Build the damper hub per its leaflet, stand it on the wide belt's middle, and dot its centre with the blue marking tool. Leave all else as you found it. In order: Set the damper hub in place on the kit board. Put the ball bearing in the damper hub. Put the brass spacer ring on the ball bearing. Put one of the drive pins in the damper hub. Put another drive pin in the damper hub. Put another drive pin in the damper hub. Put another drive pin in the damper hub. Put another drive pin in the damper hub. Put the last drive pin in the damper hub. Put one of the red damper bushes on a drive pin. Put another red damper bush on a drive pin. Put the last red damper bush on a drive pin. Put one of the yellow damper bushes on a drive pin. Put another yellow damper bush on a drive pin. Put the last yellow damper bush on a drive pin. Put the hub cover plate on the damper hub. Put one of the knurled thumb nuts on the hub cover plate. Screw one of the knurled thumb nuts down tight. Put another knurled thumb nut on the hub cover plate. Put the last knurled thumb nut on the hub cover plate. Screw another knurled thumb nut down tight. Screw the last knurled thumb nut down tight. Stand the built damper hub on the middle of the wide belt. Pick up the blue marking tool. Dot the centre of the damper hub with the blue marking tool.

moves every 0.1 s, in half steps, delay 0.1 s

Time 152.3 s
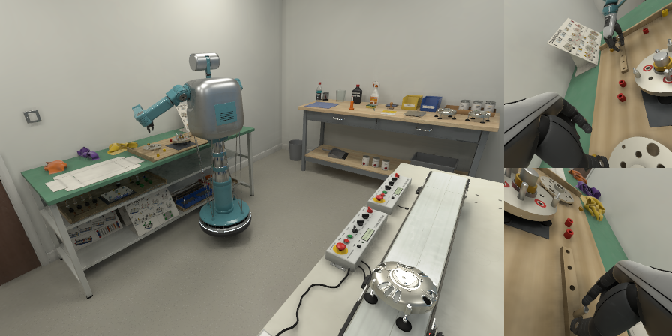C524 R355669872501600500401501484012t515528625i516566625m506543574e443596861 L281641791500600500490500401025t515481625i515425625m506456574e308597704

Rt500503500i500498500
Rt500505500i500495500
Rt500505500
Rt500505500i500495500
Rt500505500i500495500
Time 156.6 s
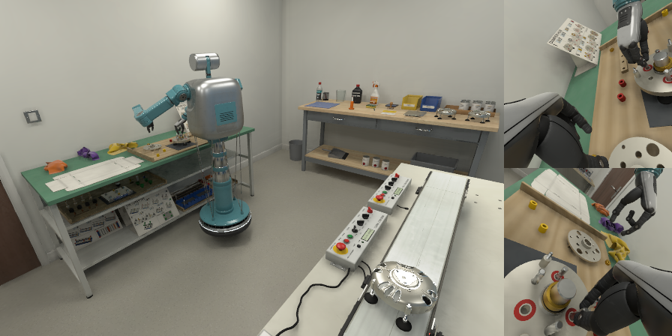C524 R334660818500600500405500468000t515537625i516557626m507544567e422595850 L281641791500600500490500401025t515481625i515425625m506456574e308597704

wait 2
Rt501503499i501497499
Rt500501500i500499500
Rt500499500i500501500
Rt500498500i500502500
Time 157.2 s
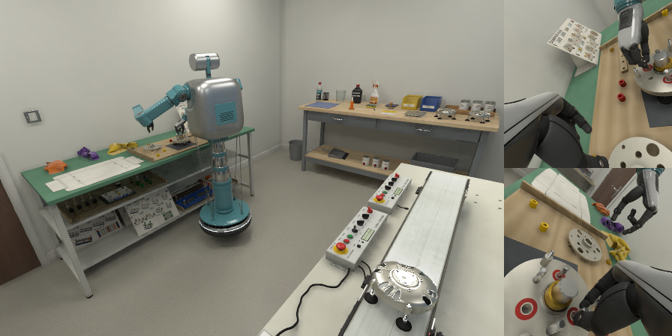C524 R334660818500600500405500468000t515536625i516558626m507544567e422595850 L281641791500600500490500401025t515481625i515425625m506456574e308597704

Rt500498500i500502500
Rt500497500i499503500
Rt500495500i499505500m500500502
Rm500501503
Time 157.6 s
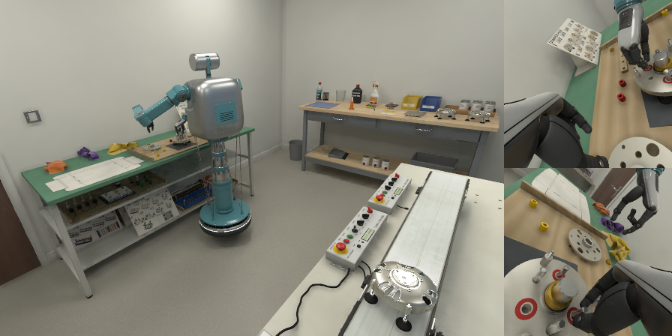C524 R334660818500600500405500468003t515534625i516560626m507544567e422595850 L281641791500600500490500401025t515481625i515425625m506456574e308597704

Rm500501504
hold
Rm500500502
Rm500500502
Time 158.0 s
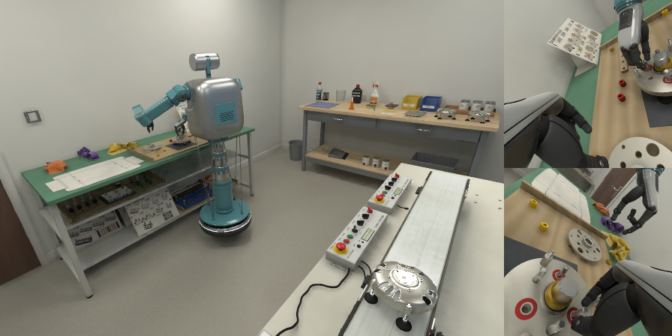C524 R334660818500600500405500468010t515530625i515564626m507544571e422595850 L281641791500600500490500401025t515481625i515425625m506456574e308597704

hold
Rm500500502
R502484501500502500500
R504456505500506500500m500499501
R521446525500512500500t500498500i500502500
R548456550500516500500e553476550
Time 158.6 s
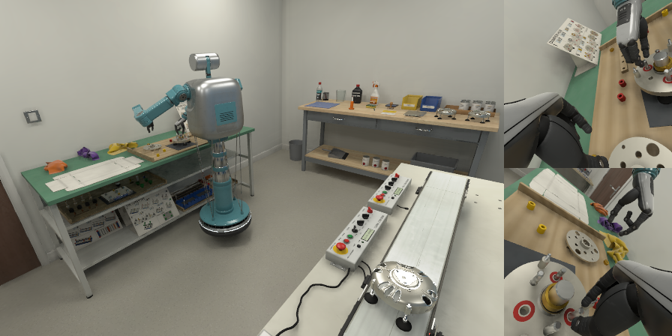C524 R334656818500600500405500470010t515530625i515564626m507544574e423593852 L281641791500600500490500401025t515481625i515425625m506456574e308597704

R566470571500518500500e574478557
R573478579498516499500
R572480581498514499500
R572480581500512500500
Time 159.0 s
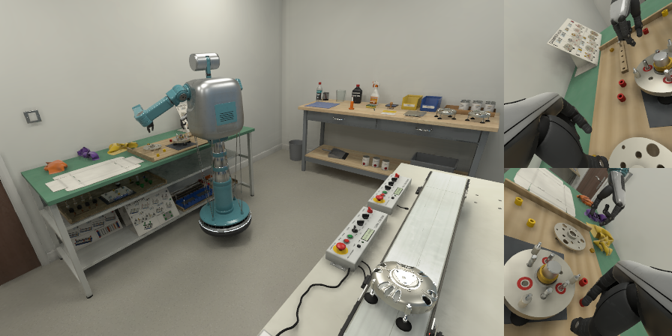C524 R347649832500600500402500482012t515528625i515566626m507543574e437589863 L281641791500600500490500401025t515481625i515425625m506456574e308597704

R575482580500512500500
R575482580498514499500
R575482580499514497500e583470519
R572480581501514498500e580466515
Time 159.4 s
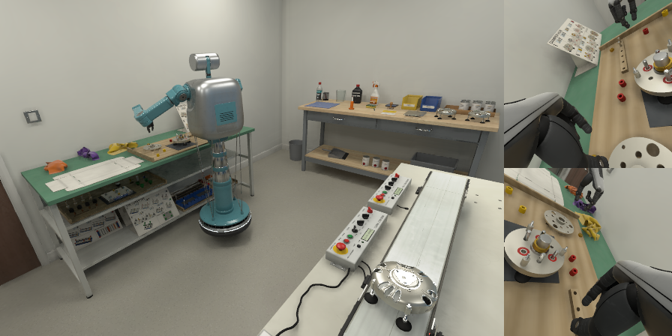C524 R363644849499600500400499492012t515528625i515566626m507543574e457586869 L281641791500600500490500401025t515481625i515425625m506456574e308597704

R572482581500514500500
R575484580498514499500
R570490578500514500500
R562502567501516498500
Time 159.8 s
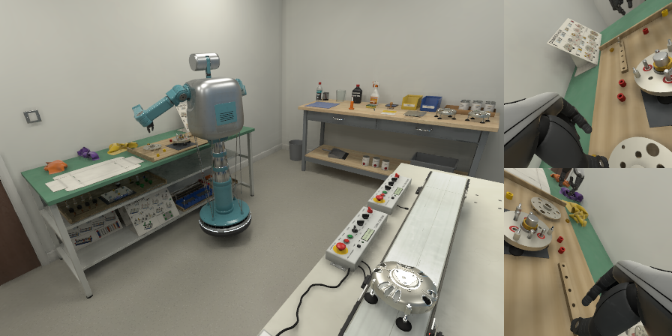C524 R379640867499600500400500502012t515528625i515566626m507543574e474579871 L281641791500600500490500401025t515481625i515425625m506456574e308597704

R544510546501512498500
R520506522500506500500
hold
hold
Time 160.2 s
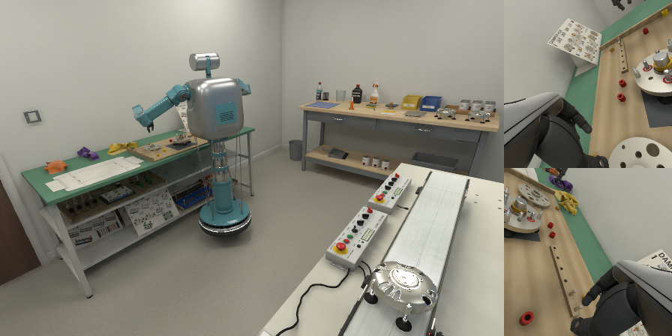C524 R388641877500600500401500510012t515528625i515566626m507543574e483578870 L281641791500600500490500401025t515481625i515425625m506456574e308597704

hold
B498503505
B494511520
B489522537
